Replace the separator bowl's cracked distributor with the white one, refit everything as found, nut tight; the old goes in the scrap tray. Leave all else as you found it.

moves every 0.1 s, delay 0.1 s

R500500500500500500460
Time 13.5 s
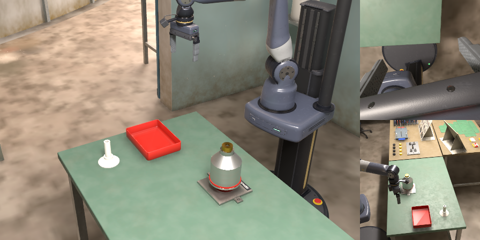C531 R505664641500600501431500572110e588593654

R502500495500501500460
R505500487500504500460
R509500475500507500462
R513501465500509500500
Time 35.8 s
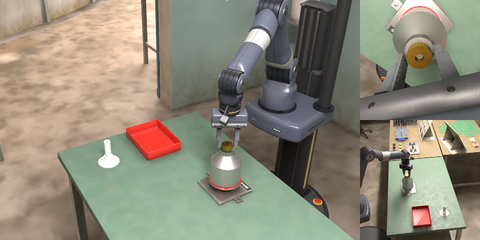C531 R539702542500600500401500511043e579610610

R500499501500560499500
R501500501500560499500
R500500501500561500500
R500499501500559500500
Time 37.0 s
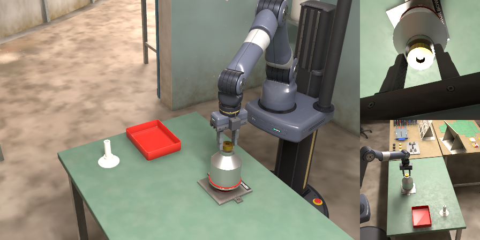C531 R539702542500600500594500533043e579610610

R500499501500498500460
R500499501500469500465
R500499501500449500500
R500499501500441501500
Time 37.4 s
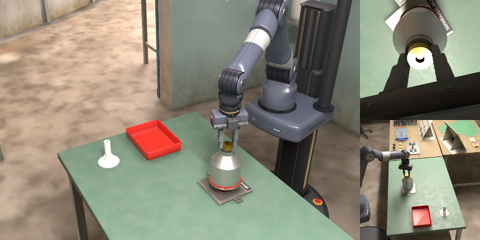C531 R540702542500600500596500527034e579610609

R500499501499440501500
R500499501499440500500
R500499501500440500500
R500499502500439501500
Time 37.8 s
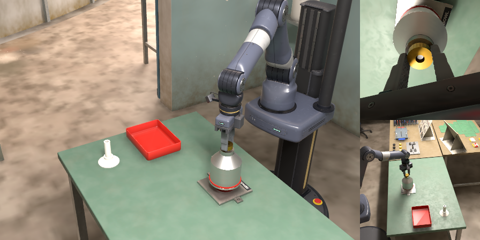C531 R539702541500600500540500592034e579610610

R500499502500440501500
R500499502500440500500
R501499502500440500500
R500499502500440500500
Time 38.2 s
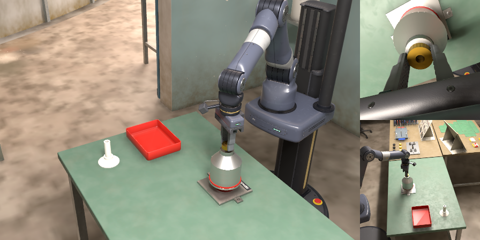C531 R539702541500600500453500588034e579610609

R500498502500440500500
R500498502500441500500
R500498502500441500500
R500498502500440501500
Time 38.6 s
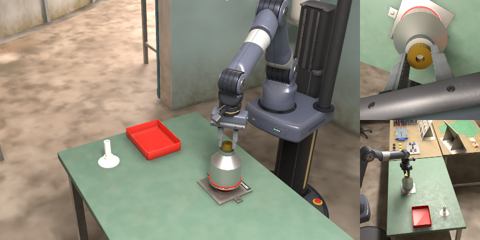C531 R540702541500600500402500518034e579610609

R500498502499439501500
R500498502500441500500
R500498502500440500500
R500498502500440501500
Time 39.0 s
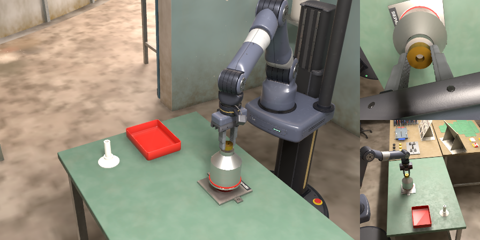C531 R539701541500600500425500434033e579610610

R500498502500440501500
R500498502500439500500
R500498502500440501500
R500498502499441501500
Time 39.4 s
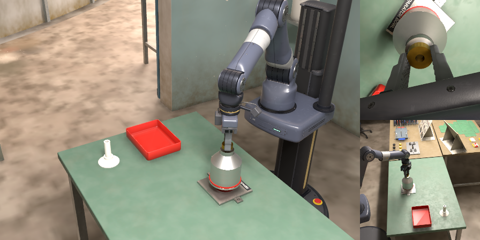C531 R539701541500600500505500400033e579610610

R500498502500444500500
R500498502500464500500
hold
R500498502500498500500
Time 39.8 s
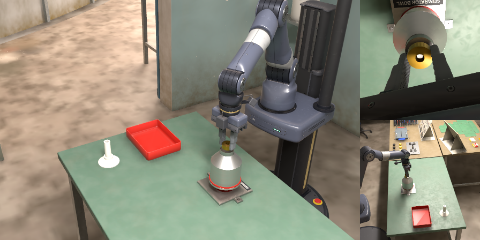C531 R539701541500600500571500430033e579610610

hold
hold
R500499502500500500500
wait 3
R500498502500507500510
